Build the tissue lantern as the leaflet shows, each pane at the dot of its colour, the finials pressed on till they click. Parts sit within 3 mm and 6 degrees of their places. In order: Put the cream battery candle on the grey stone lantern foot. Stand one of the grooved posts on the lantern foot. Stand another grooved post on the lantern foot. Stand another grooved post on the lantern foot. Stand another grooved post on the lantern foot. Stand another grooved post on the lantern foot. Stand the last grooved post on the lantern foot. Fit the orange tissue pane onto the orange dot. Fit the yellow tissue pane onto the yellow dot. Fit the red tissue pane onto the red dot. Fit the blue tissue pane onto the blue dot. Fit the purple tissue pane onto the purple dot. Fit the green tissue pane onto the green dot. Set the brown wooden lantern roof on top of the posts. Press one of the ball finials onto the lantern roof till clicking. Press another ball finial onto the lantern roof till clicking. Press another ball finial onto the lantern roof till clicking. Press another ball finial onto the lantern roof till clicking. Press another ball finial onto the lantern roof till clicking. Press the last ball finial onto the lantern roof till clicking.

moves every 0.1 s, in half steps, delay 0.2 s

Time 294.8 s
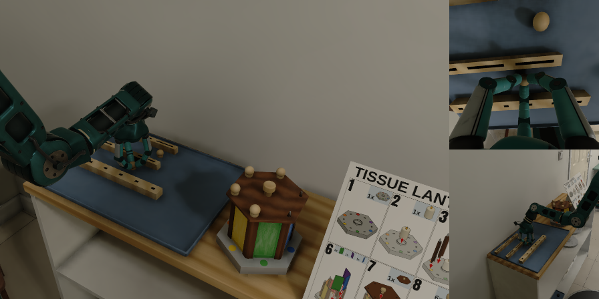C535 R448659458500600500547500412011t500486651i512507652m488507652e426601384

R523444491500506500500
R547436482498512502500
R574434472498518502500
R596436464498524502500
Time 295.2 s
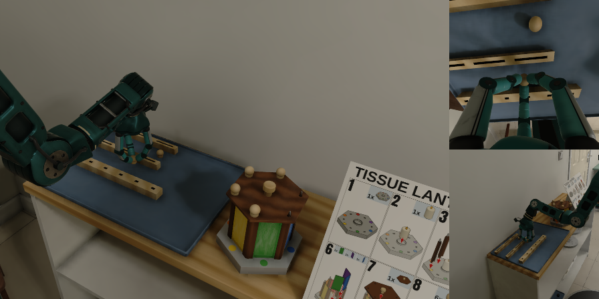C535 R450651457500600500545500411011t500487651i512507652m488507651e426601384

R605442458498526502500
R609446456498526502500
R607450454498526500500
R608450450498528500500
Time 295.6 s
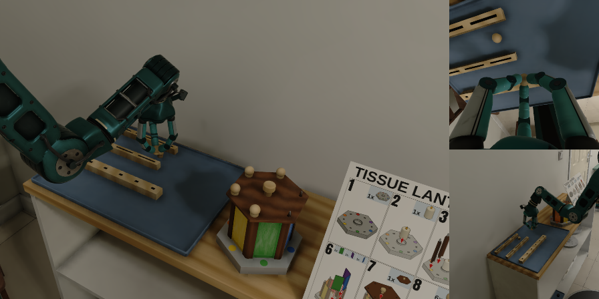C535 R469637450499600500530500405011t500487651i512507652m488507651e435599385

R608452448498528500500
R606452448498526500500
R606454446498526498500
R604456443496526497500
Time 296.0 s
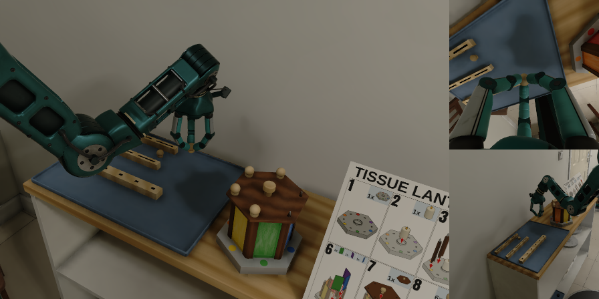C535 R496625437498600499508499400011t500487651i512507652m488507651e451592384

R605458439496528497500
R604462435498528498500
R600470429500528498500
R599478425500530498500
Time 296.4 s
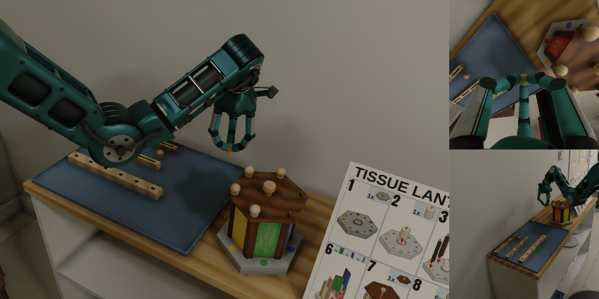C535 R516617427498600498490498401011t500487651i512507652m488507651e462586383

R596488420500532498500
R589500421502530498500
R574514431503526496500
R556522445501520496500
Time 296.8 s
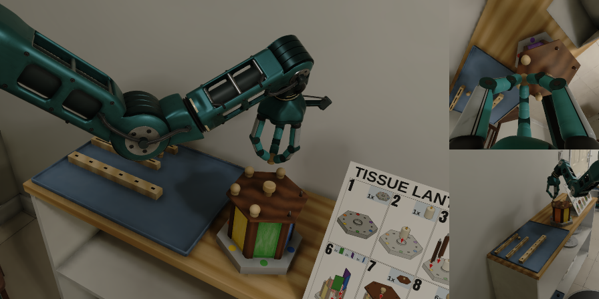C535 R540612408498600499465498406011t500487651i512507652m488507651e476575374

R533528468501512496500
R514528486500506498500
R503518496
hold
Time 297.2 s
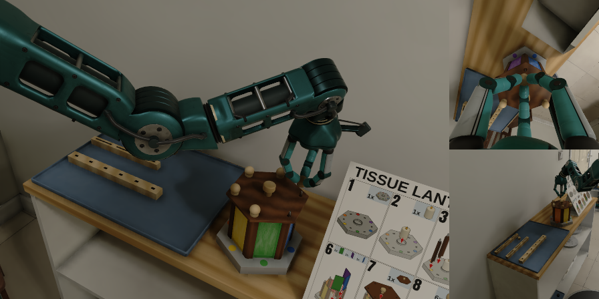C535 R550617398499600500453500412011t500487651i512507652m488507651e479572370

R500500502500500498500
hold
hold
R500502502
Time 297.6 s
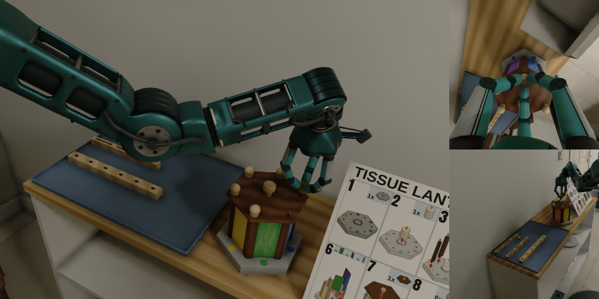C535 R551618398500600500453500412011t500487651i512507652m488507651e479573370

R502504502
hold
R500502502
R500510500
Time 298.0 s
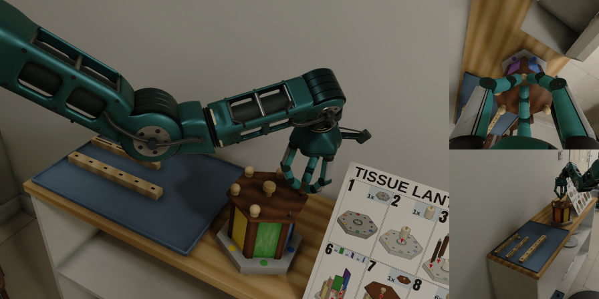C535 R551619398500600500453500412011t500487651i512507652m488507651e479573370

R498518500
R498522500
R498524500
R496524499
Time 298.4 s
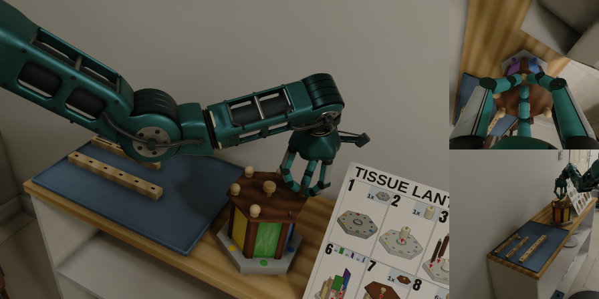C535 R551622398500600500453500412011t500487651i512507652m488507651e478573370

R496528499
hold
hold
R498516500t500524485i469482476m530483476
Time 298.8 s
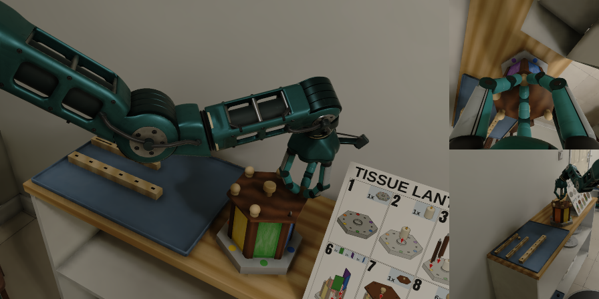C535 R551622398501600501453501412011t500487651i512507651m488507651e478573370

R498506500t500509496i488493494m512493494
R498504500t500499500i500500501m500500501
Rt500499500i501500500m499500500
Rt500499499i501501499m499501499
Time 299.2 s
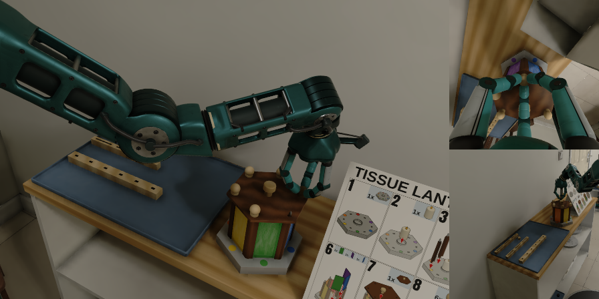C535 R551622398500600500453500412012t500486651i513507652m488507652e478573370

R498502500t500499499i501501499m499501499
R500484500t500494500i505503500m495503500
R499464504500498500500t500491501i508504500m492505500
R491454521496480499500
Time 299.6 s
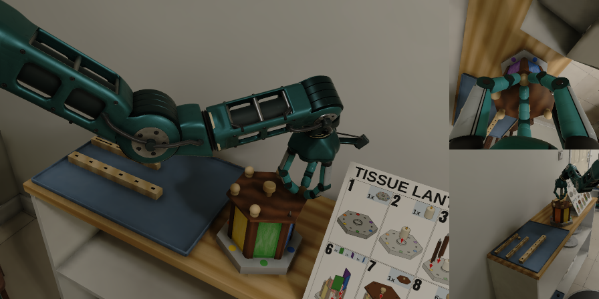C535 R551622398500600500453500412017t500483651i515509652m486508652e478573370

R479460539492456501500t500499501i502501501m498501501
R468474560488430500500
R460492573486414498500t500502500
R455506581488406498500
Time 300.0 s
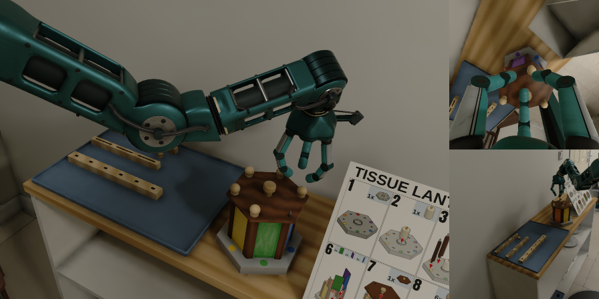C535 R547613406501600495482495402031t500477652i521512653m479512652e481569375

R451516578490404501500
R446524571492402499500
R445530567494402499500
R443538563494402499500
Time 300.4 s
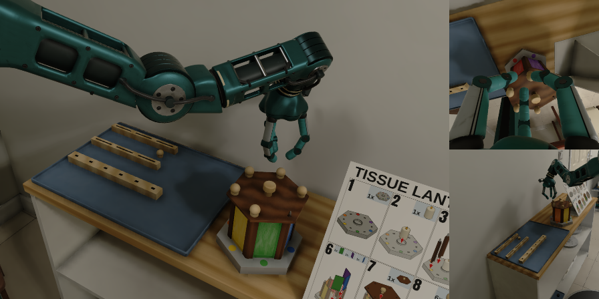C535 R538615421507599490543488410029t500477652i520511653m481511653e481564384

R443542563496402497500
R442544559498402498500
R442544555500402498500
R441544549500402498500
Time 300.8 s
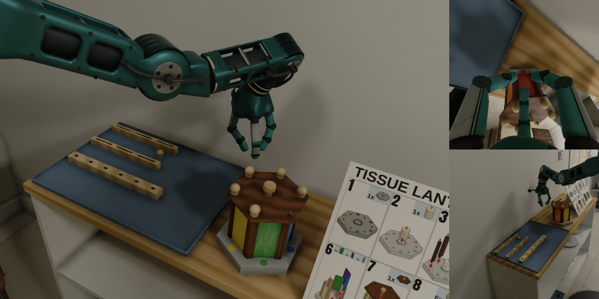C535 R526624434515599495591484463029t500477652i520511653m481511653e477560395

R440542544501402496500
R442538543500402498500
R444534541498402498500
R444530539498402498500
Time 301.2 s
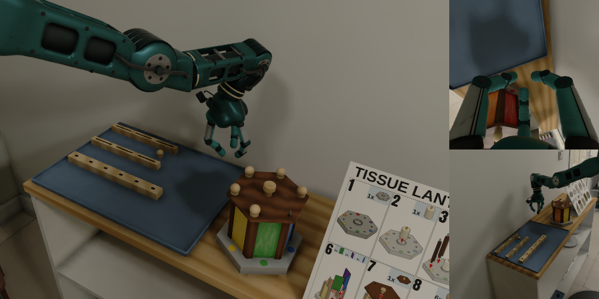C535 R513633445517598507592482534029t500477652i520511653m481511653e471561404

R443528535496402499500
R445522535496402499500
R445520535496402499500
R445518537496402499500
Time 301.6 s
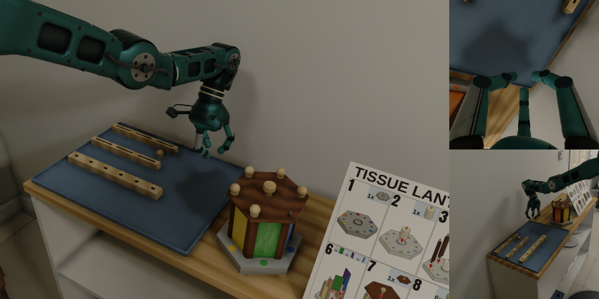C535 R500640454508598516537482591029t500477652i520511653m481511653e459566412

R445518537496402499500
R445516537496402497500
R445516537494402497500
R443514537495402495500
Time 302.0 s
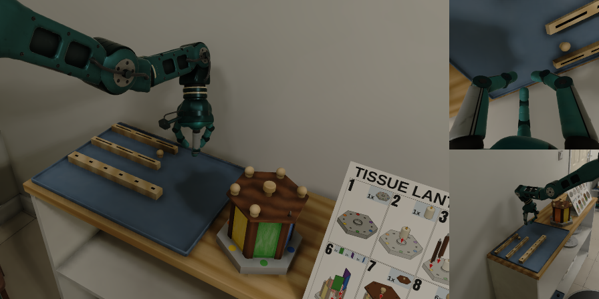C535 R487644462497599515466485593029t500477652i520511653m481511653e448572415

R443514537495402493500
R441516534493404491500
R443514533493408489500
R448516527495420489500
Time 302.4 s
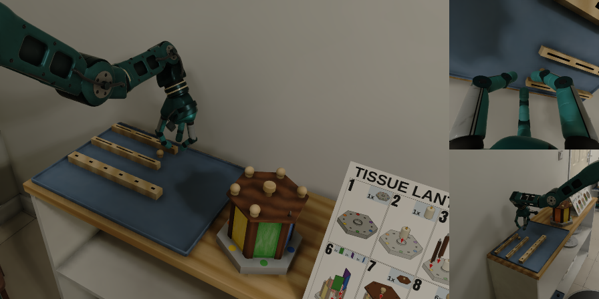C535 R477647469493600507416491554029t500477652i520511653m481511653e440577415

R457518522497436492500
R470520514499456494500
R483520506499476496500
R494514503
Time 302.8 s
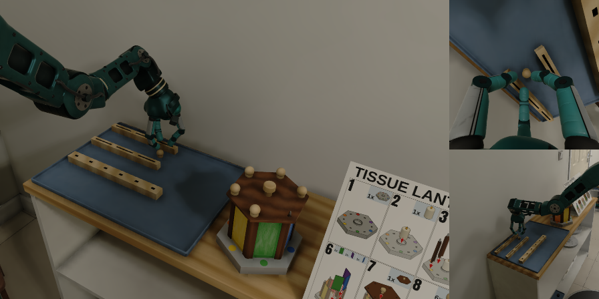C535 R466650474499600500400499501029t500477652i520511653m481511653e430584412

hold
R500500500502500500500
hold
hold
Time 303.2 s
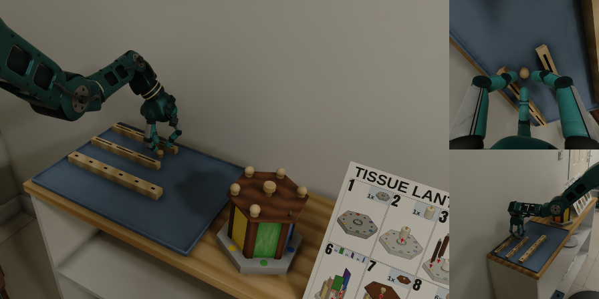C535 R465653475500600500400500495029t500477652i520511653m481511653e428585412

R502500500
hold
hold
R500514500
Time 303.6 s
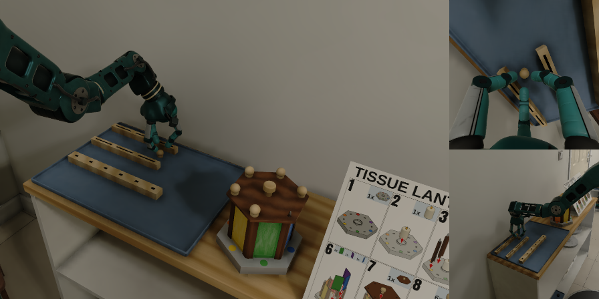C535 R465653475500600500400500495029t500477652i520511653m481511653e428585411

R502526498
R502528498
R500522500
R500512500
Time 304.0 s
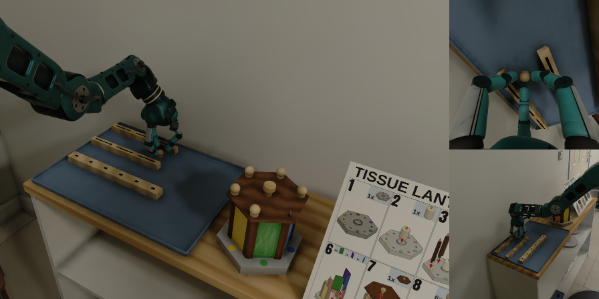C535 R465656474500600500400500495029t500477652i520511653m481511653e429585412

R500504502
hold
hold
Rt500502501i496498500m503498500
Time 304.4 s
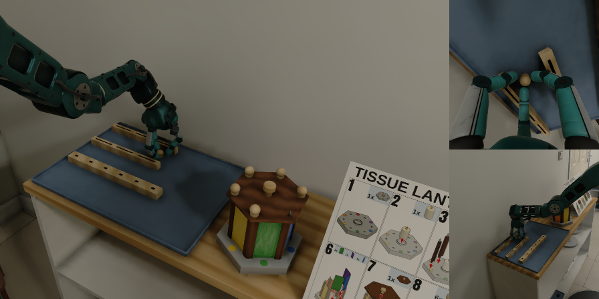C535 R465659475500600500400500495029t500477652i520511653m481511653e429584413

Rt500504501i495497500m505497500
Rt500505500i494497499
Rt500506500i494497500m505497500
Rt500506500i495497500m505497500
Rt500501499i498499499m502499499
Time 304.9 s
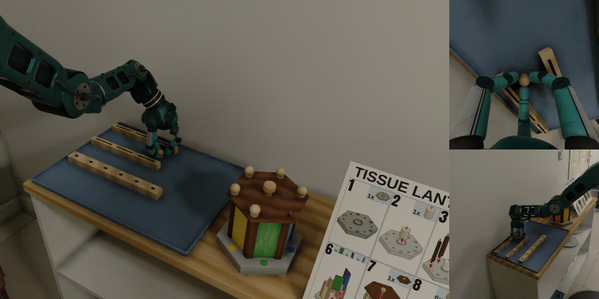C535 R465659475500600500400500495020t500481653i516509653m484509653e429584413

Rt500513493i483490489m517490489
Rt500526483i468482474m532482474
R500502500t500534476i461477462m539477462
Ri462478464m538478464
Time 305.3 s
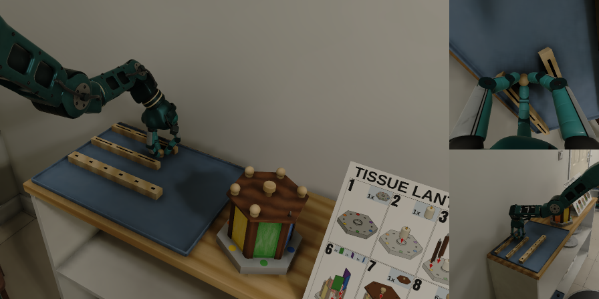C535 R465659475500600500400500495016t500483653i513508653m486508653e429584413

Rt500532478i463479465
Ri466480468m536479466
Rt500523485i471483473m533481471
Rt500517491i478488483m525486482
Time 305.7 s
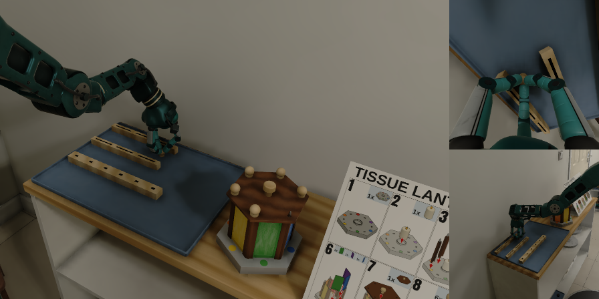C535 R466658475500600501400500495005t500489649i507504649m489506651e429584413

R498508498t500506497i492495495m509495495
Rt500499500i501500500m499500500
R498508498i501501500
Rt500498500i502501500m498501500
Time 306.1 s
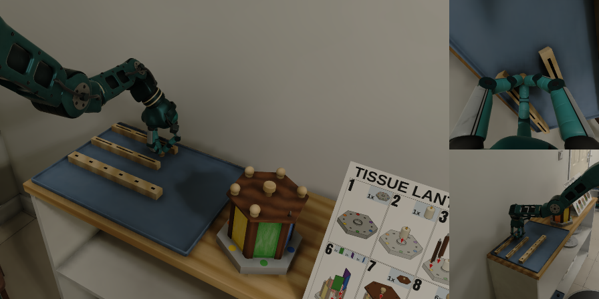C535 R466658475500600501400500495005t500488649i507504649m489506651e429584413

Rt500498500i503502500m498501500
R500506498t500496500i505503500m496502500
R498496498t500495501i505503501m496503501
R498484498i503502501
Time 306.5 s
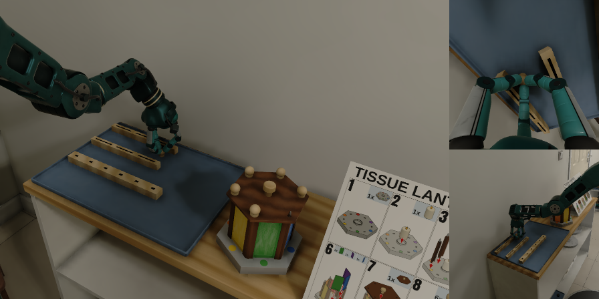C535 R465658475500600501400500495010t500486649i509505649m487507650e429584413

R500476500i503502501m497502501
R500474498t500498502i505503502m497502501
R500484498t500497502i505503502
R500494500t500497502i505503502m498501501
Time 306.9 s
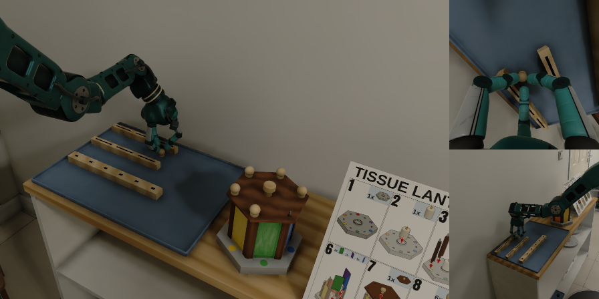C535 R465654475500600500400500495020t500481650i514508650m483510651e428585411

hold
Rt500498501i502501501
Rm499501500
hold
